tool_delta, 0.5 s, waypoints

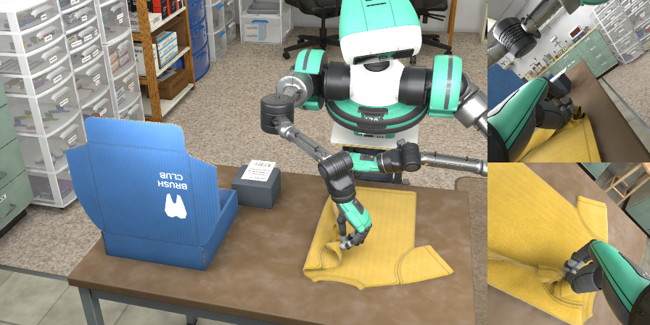R 206 882 1157, -35 93 13, 89 37 -25, 0, tips 15 47 121, 21 54 126, 5 53 125, -12 47 122, -28 49 110. L 239 890 1447, -51 84 16, 81 54 -25, 0, tips 13 -50 120, 20 -55 126, 3 -57 125, -13 -50 122, -27 -51 109. Base. Camera 926, -3 49 87, 100 5 0

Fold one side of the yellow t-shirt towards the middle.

R499509508504500500500t506529482i498477489m500490495r500501500l500500500 L500504504505501500500t507473484i500521490m501512494r500500500l500500500 B500500500
